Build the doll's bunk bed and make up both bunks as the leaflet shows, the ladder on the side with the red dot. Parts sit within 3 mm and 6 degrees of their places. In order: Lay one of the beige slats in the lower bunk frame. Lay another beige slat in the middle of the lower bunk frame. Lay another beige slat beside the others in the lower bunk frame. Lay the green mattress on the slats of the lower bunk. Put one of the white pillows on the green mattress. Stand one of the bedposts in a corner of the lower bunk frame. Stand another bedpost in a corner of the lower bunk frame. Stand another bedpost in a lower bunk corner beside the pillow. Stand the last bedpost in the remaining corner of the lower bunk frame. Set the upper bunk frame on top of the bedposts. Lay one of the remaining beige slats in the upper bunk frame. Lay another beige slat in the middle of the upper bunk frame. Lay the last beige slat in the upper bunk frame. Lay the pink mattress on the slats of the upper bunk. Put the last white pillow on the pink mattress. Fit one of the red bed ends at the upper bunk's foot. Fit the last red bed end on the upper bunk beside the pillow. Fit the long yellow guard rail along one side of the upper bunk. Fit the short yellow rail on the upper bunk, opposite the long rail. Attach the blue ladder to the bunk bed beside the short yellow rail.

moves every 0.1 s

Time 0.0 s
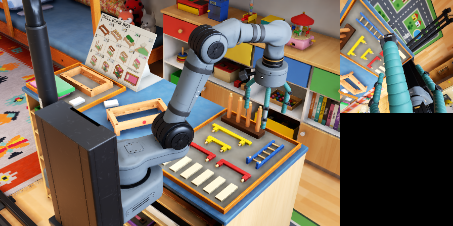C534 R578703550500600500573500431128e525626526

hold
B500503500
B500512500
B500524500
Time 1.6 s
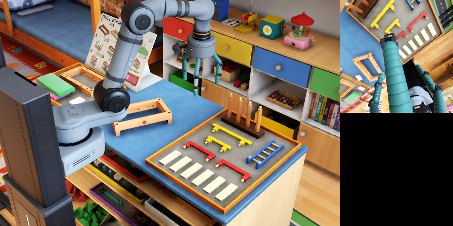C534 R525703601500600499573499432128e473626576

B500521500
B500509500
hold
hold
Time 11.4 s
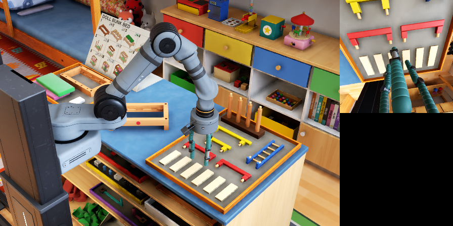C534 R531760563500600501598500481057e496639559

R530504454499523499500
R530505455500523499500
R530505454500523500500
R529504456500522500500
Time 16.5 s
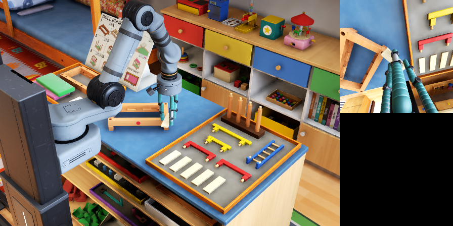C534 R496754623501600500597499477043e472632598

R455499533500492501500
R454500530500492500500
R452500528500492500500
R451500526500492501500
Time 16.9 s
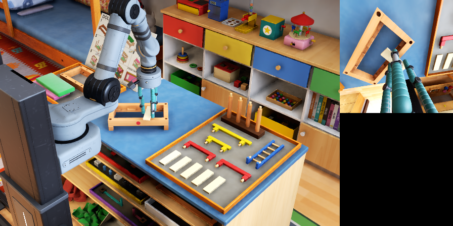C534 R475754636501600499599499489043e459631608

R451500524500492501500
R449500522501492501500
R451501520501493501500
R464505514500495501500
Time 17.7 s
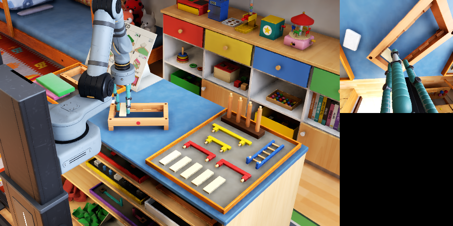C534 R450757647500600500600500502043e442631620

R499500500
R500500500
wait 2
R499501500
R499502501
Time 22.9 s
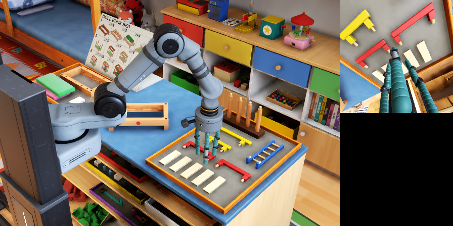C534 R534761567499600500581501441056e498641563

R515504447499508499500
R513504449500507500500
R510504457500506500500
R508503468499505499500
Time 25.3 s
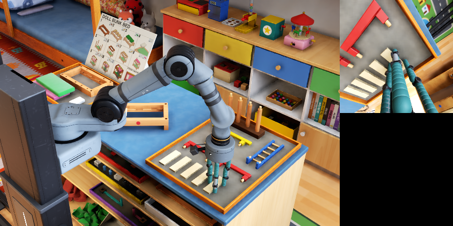C534 R541771540499600499572500431043e506650545

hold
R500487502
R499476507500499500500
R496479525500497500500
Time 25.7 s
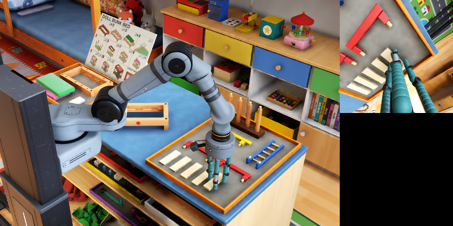C534 R541766542500600499573500431044e504646546

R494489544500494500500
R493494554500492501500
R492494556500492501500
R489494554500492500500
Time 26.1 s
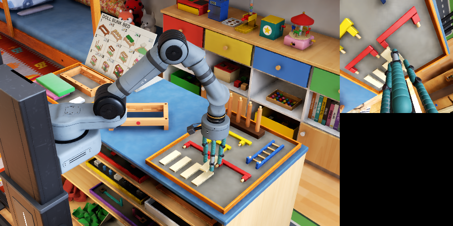C534 R538762563499600499579500439044e500643561

R486494554501492500500
R484494554501492500500
R483494553500491500500
R481493551500491500500
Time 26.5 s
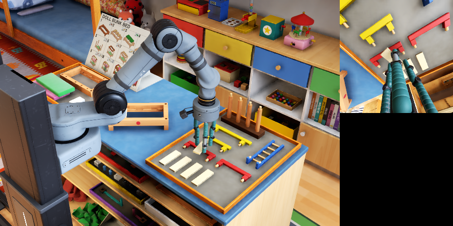C534 R531759587500600499587499450043e494640576

R477493550501491501500
R474493549501491501500
R472494548500490500500
R470493546500490500500
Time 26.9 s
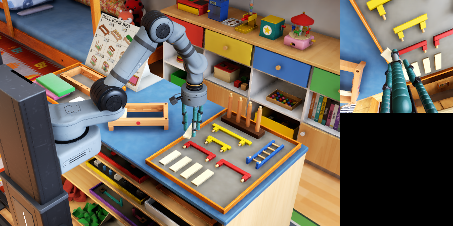C534 R520756608500600499593500463043e486638590

R467493544500491500500
R463495542501491501500
R461497539501490501500
R458499536500490500500
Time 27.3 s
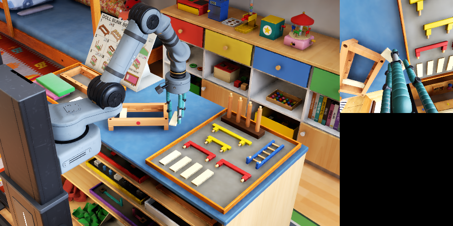C534 R505754626500600499597500477043e475636601

R456499534500490500500
R453500531501490501500
R452500528501490501500
R451500524500491500500
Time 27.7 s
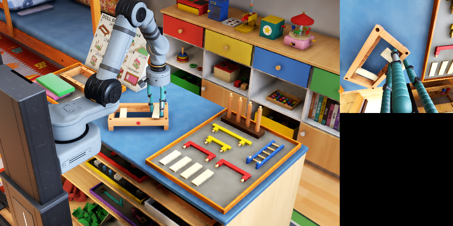C534 R484754640500600500600500492043e463634610

R452501521500492500500
R463505515500493501500
R478509509
R490508504500498501500
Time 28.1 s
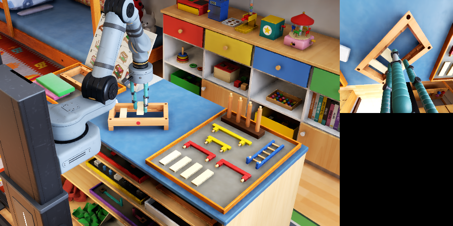C534 R468756647500600500600500501043e454633617

R496504502
R497501501
hold
hold
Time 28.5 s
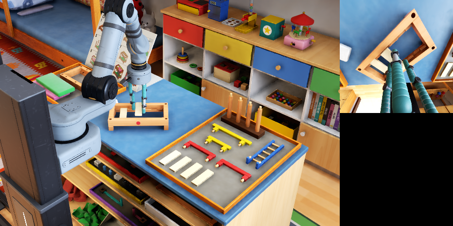C534 R467757648500600500600500502043e453634618

hold
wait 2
R500501500
R500503500
R500504499
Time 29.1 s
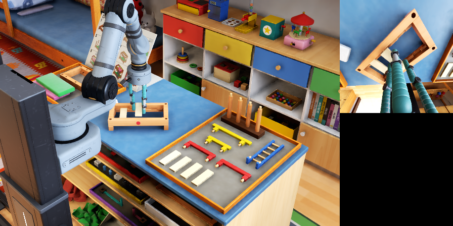C534 R467758648500600500600500502043e453634619

R500504500
R500505500
R500505500
R500505500
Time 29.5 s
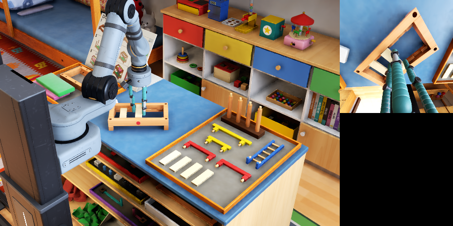C534 R467760648500600500600500502043e454635620

R500505500
R500505500
R500505500
R500505500
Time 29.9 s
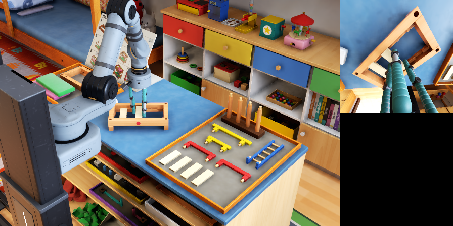C534 R467762648500600500600500502043e455637622

R500505500
R500505500
R500505500
R500503500
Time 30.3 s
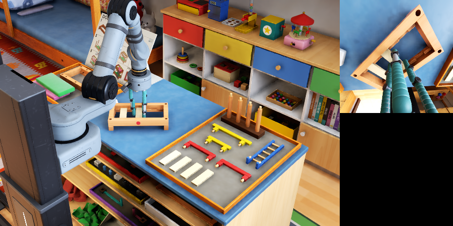C534 R467764648500600499600500502043e455638623

hold
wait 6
R500500500500499500510
R500500500500499500509
hold
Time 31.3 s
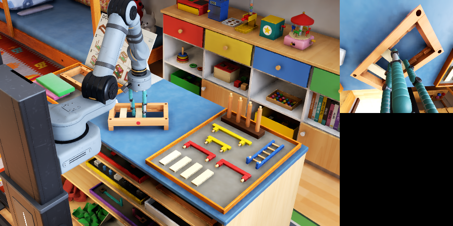C534 R467764648500600499600500503048e455638623

hold
hold
hold
R500489500
R502478499500501500504
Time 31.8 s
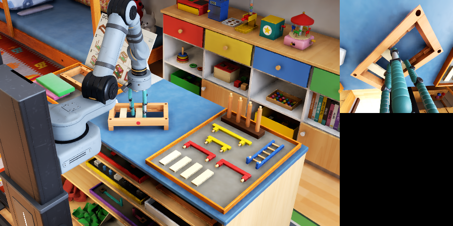C534 R467763648500600499600500503052e455637622

R512476495500503500500
R524481491500505500500
R537490487500507500500
R546497482500509500500
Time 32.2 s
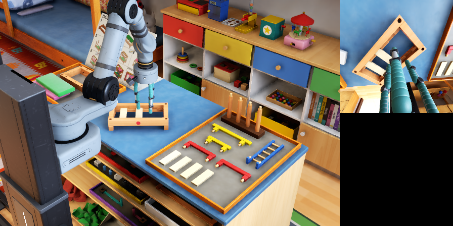C534 R477754644500600500600500496056e458633614

R548500478500510500500
R546500475500510500500
R543500472500510500500
R541501468500510500500
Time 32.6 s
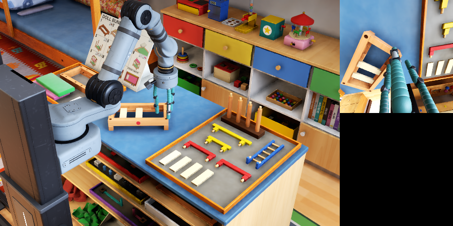C534 R497754633499600500598500481056e471635606

R539502465500510499500
R536503462500511499500
R532505460500511499500
R530506458500510499500
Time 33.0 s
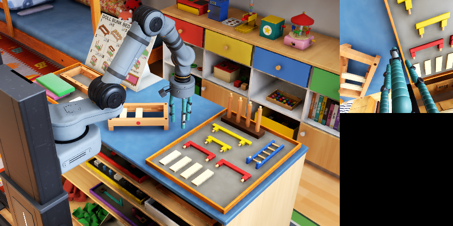C534 R512756617500600500594500466056e481637595

R527506456499509500500
R524506454499510500500
R520506452500510499500
R516505451500509499500
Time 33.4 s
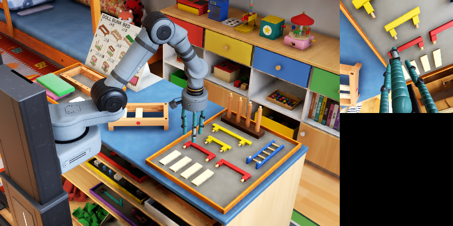C534 R523759597500600500588500452056e489638583

R515505450500509500500
R512506450500509500500
R510505449499508500500
R508504449499508500500
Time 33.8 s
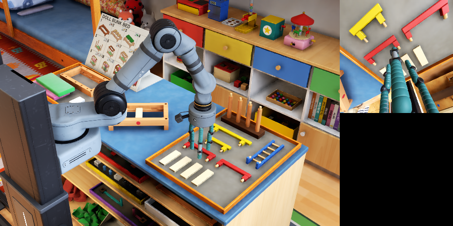C534 R528761575500600500581500441056e495639569

R506504449500508499500
R504505450500507499500
R503504460499506500500
R502503472499505500500
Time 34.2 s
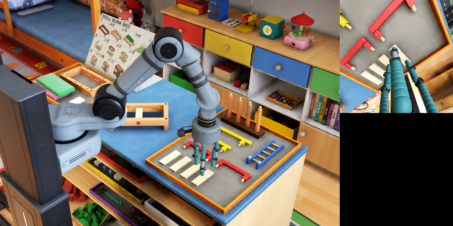C534 R531763554500600500574500433056e497640555

R502501485
R501500494
hold
R500500500
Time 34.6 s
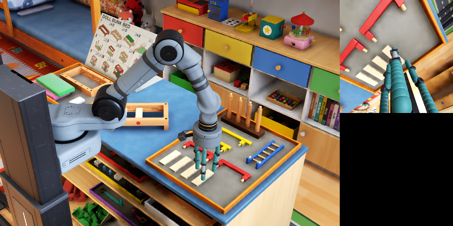C534 R531763550500600500572500431056e498640552

hold
hold
R500511501
R500521501500500501500
R500520500
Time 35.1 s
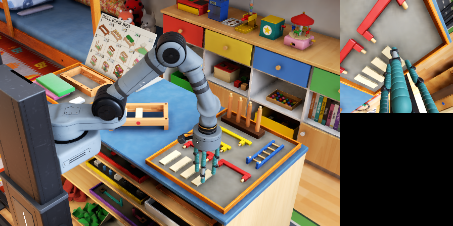C534 R531768550500600500573500431056e501643552

R500512500
R499505500
hold
hold
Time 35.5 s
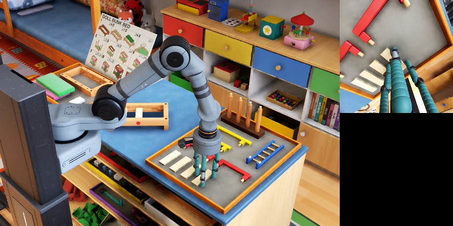C534 R531771550499600500572500431056e503645552

R501501500500500500477
hold
R500500500
hold
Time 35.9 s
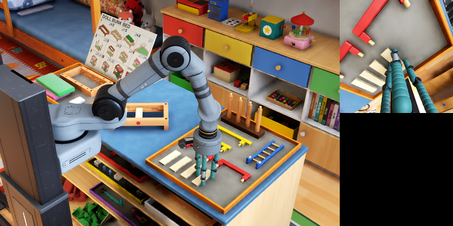C534 R531771550499600500572500431045e503645552

hold
hold
hold
hold
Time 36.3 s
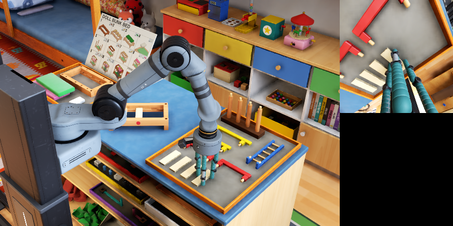C534 R531771550499600500572500431043e503645552

R500488501
R498476504500499500500
R490477519500496500500
R482485537500492500500
